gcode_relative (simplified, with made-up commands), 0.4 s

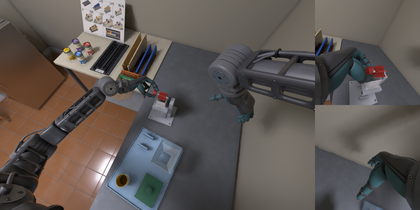R 511 -133 372, 15 11 -98, -11 -99 -13, 96, tips 15 -12 123, 21 106 124, 4 106 125, -13 107 122. L 545 174 234, 0 -80 -60, -100 -1 1, 25, tips 15 -24 125, 24 -64 126, 6 -64 125, -10 -43 56. Base. Head 22 63. Camera 218 24 804, 42 17 -89, 38 -93 0

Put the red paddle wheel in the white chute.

T2 G91 G1 X1.7 Y-0.1 Z-0.7 A-0.2 B-0.2 C0.5 S10.3
